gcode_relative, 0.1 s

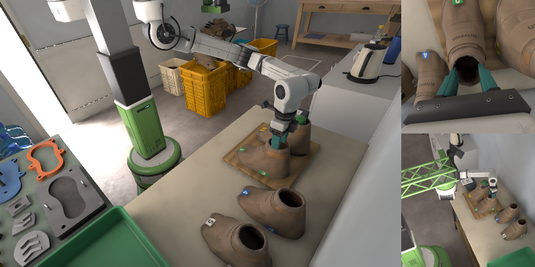R 765 130 160, 0 0 -100, -1 100 0, 46. Base. Camera 987 -451 701, -58 51 -63, 71 70 -9

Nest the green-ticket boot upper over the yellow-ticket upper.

G91 G1 X0.0 Y0.0 Z2.0 A0.0 B0.0 C0.0 S52.0
